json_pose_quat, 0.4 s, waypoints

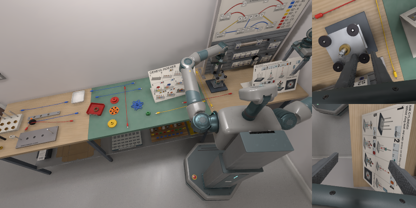R 487 -464 345, 0 0 -100, 100 1 0, 128. L 661 -14 156, 0 0 -100, 5 100 0, 34. Base. Camera -381 449 1192, 58 6 -82, -1 -100 -8
{"right": {"position": [0.487, -0.464, 0.345], "rotation": [0.001, -0.705, -0.710, 0.000], "gripper": 0.128}, "left": {"position": [0.661, -0.014, 0.156], "rotation": [0.000, -0.026, -1.000, -0.001], "gripper": 0.034}, "base": [0.000, 0.000, 0.000]}

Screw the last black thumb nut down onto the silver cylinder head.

{"right": {"position": [0.488, -0.464, 0.345], "rotation": [0.003, -0.705, -0.709, 0.000]}, "left": {"position": [0.662, -0.014, 0.157], "rotation": [0.001, 0.464, -0.886, -0.003]}}
